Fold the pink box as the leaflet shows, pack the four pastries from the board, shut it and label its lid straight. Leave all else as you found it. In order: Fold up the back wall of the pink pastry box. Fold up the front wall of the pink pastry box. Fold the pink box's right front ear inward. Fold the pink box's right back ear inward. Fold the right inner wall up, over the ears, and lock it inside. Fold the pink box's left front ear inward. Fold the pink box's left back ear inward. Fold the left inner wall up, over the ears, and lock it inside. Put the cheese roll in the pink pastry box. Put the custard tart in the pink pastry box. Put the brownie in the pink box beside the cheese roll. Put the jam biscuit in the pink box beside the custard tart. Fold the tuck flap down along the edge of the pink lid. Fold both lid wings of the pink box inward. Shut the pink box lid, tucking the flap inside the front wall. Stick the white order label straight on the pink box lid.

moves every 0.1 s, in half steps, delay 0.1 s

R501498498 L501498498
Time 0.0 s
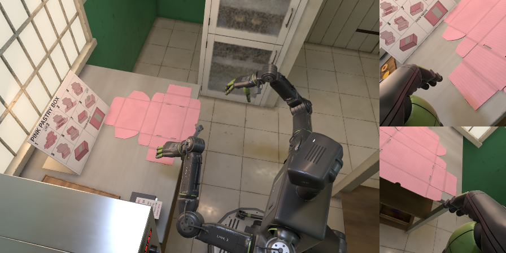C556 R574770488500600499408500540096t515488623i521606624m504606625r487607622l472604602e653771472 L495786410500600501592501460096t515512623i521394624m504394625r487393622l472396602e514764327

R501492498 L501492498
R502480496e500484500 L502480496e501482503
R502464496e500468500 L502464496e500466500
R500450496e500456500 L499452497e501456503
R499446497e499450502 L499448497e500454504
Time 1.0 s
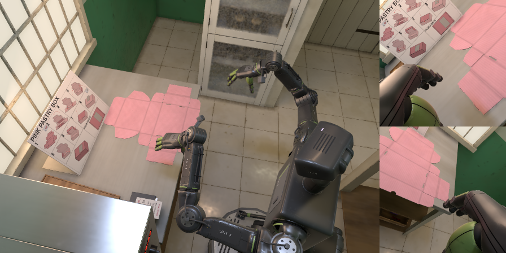C556 R574751488500600499408500540096t515488623i521606624m504606625r487607622l472604602e653752472 L495767410500600501592501460096t515512623i521394624m504394625r487393622l472396602e514746327

R502468496e500474496 L502470496e501466498
L502484496
hold
R501498498 L501498498
hold
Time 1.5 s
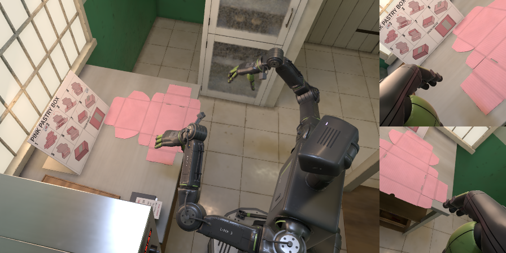C556 R574748488500600499408500540096t515488623i521606624m504606625r487607622l472604602e653749472 L495763410500600500592500460096t515512623i521394624m504394625r487393622l472396602e514741327

hold
hold
B501497501
B505492502
B509484504
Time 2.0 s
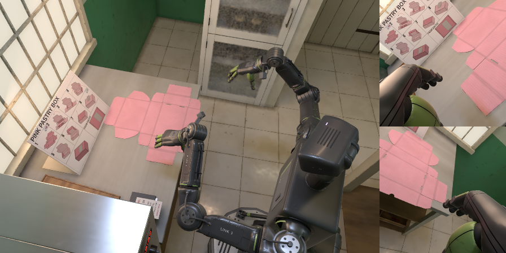C556 R574747489500600500408500540096t515488623i521606624m504606625r487607622l472604602e652749473 L494763411500600501592501461096t515512623i521394624m504394625r487393622l472396602e514741329

B512477506
B516470508
B520465510
B522460511
B524455512
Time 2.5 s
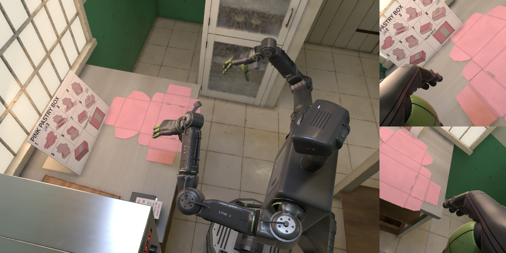C556 R567748508500600499407500537096t515488623i521606624m504606625r487607622l472604602e646749494 L490763427500600501593501463096t515512623i521394624m504394625r487393622l472396602e513741345

B527451513
B529447514
B531444515
B532443516
B532443516
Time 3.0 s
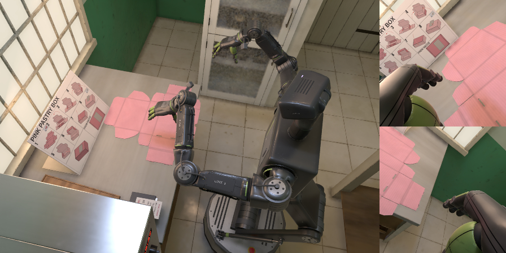C556 R555748538500600499405500531096t515488623i521606624m504606625r487607622l472604602e634749529 L482763454500600500595501469096t515512623i521394624m504394625r487393622l472396602e509741373

B532443516
B531443515
B530445515
B529447514
B527451513
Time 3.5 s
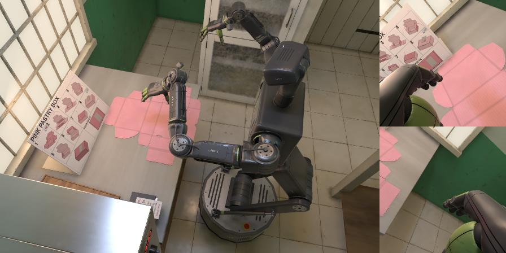C556 R540748569500600499403500526096t515488623i521606624m504606625r487607622l472604602e619749564 L472763480500600500597501474096t515512623i521394624m504394625r487393622l472396602e504741401

B525455512
B522460511
B519465510
B515472508
B512478506
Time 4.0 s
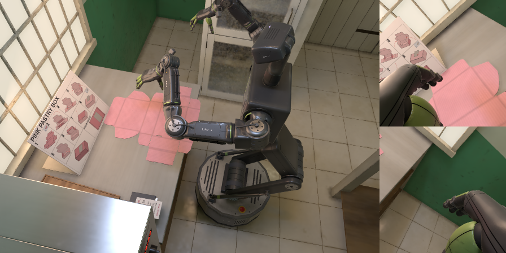C556 R528748590500600499402500522096t515488623i521606624m504606625r487607622l472604602e608748588 L465763498500600500598500478096t515512623i521394624m504394625r487393622l472396602e500741420

B508485504
B505492502
hold
hold
R502496496 L502498496
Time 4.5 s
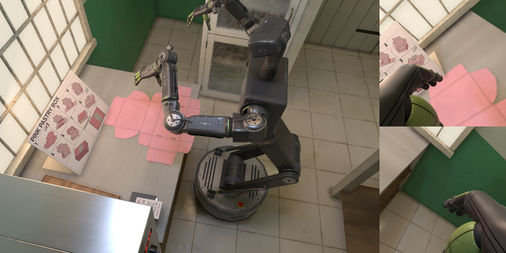C556 R526747593500600499402500521096t515488623i521606624m504606625r487607622l472604602e606749593 L463763501500600501598501479096t515512623i521394624m504394625r487393622l472396602e498741424

hold
hold
hold
hold
hold
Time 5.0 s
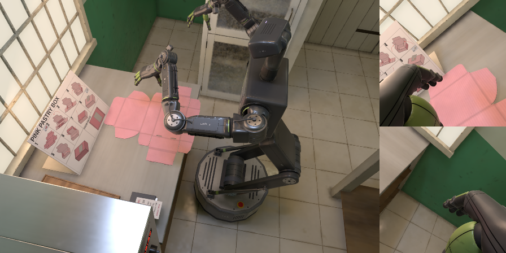C556 R526748594500600499402500521096t515488623i521606624m504606625r487607622l472604602e606749593 L463763502500600500598501479096t515512623i521394624m504394625r487393622l472396602e499741424

R502496496
Rt515509502i501506498m500502500
Rt545536498i502518491m500514497r499507498l499501499
Rt559566481i504527484m500523494r498516493l497504498
Rt540585461i504530477m500535485r496530483l493511492
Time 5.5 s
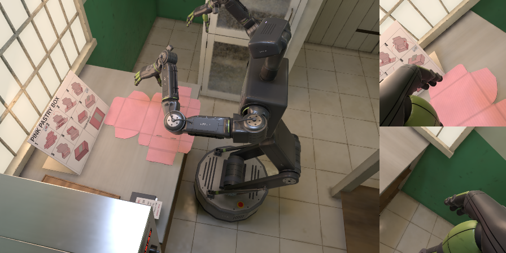C556 R526748594500600499402500521085t560521621i523622616m504620623r487614619l471604602e606749593 L463763502500600500598501479096t515512623i521394624m504394625r487393622l472396602e499741424

Rt500581454i503519483m501528484l490519483
Rt480553468i502510490m501521484r497520484l492513488
Rt479525486l495506493
Ri501504495m500505495r499506494l498503497
Rt495503499
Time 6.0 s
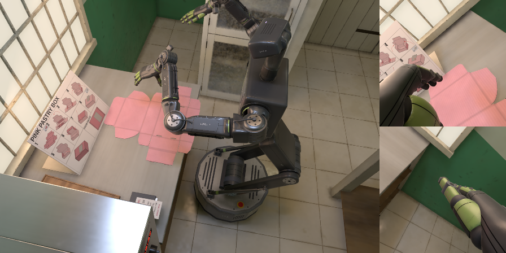C556 R526748594500600499402500521029t558603575i526640601m505653603r482644598l461620590e606749593 L463763502500600500598501479096t515512623i521394624m504394625r487393622l472396602e499741424

Ri500503496 L502500496500502500500
Rr500500499l499501498 L503504495499504497500
Rt499500500l499502498 L505508491498510495500
Rr500500499 L506514488497516492500e503520490
Rr500500501 L508518484497522492500e503524486
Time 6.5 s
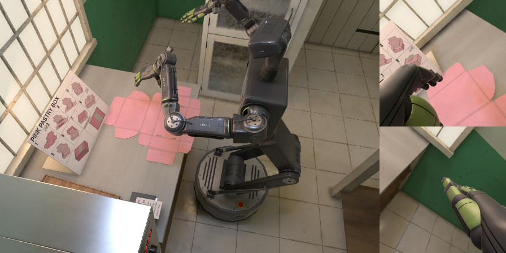C556 R526748594500600499402500521027t555604574i526640601m505653602r482645597l460623585e606749593 L464766500503600499596497472096t515512623i521394624m504394625r487393622l472396602e499743422

Rr500500501 L508522479498528490500e504528479
Rl500500499 L510526476499532488500e506532476
Rr500499500 L510530471499538488500e507536472
Rl500499500 L510532467500542491500e510540467
Rr500500499l500500501 L510532462504544493500e513544462
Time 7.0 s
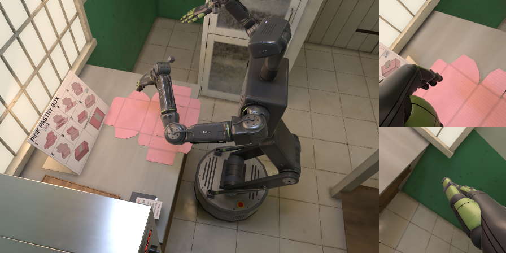C556 R526748594500600499402500521028t556604574i526640601m505653602r483643600l460623585e606749593 L466774494511599494581487442096t515512623i521394624m504394625r487393622l472396602e500753414

Rr500499500 L509530460507548495500e516544459
Rr500499500 L507530454509550500500e520546456
Rr500504495l500500499 L507530452512548504500e524546454
Rl500501498 L504530448513548509500e527544451
L502524447515548514500e530542450
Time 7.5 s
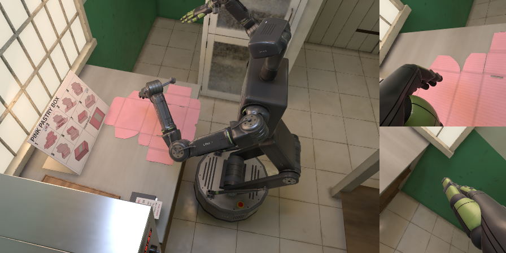C556 R526748594500600499402500521028t556604574i526640601m505653602r483641602l460622587e606749593 L467782482508600498546495412096t515512623i521394624m504394625r487393622l472396602e507765401

Rl500502498 L499522444516546517500e532538449
L499522441516542522500e537536449
L497518440516538526500e540532448
Rl499501498 L496514442516536531500e540528448
L494510441514534534500e539524450
